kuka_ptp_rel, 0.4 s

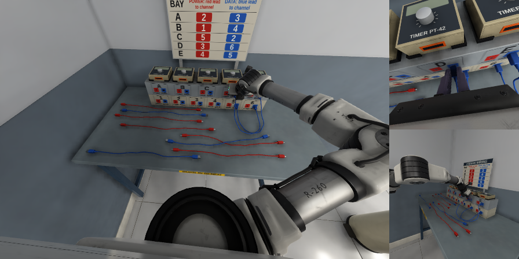R joints 70 107 -96 103 -103 46 44, 865 -162 126, 68 0 -73, 0 -100 0, 14. Torso joints 606. Base. Head 5 50. Camera 246 7 544, 64 6 -76, 9 -100 0

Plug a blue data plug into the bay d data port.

PTP_REL {A1 -0.46, A2 -0.12, A3 -0.08, A4 -0.67, A5 0.16, A6 0.01, A7 -0.32}
GRIP(0.0)
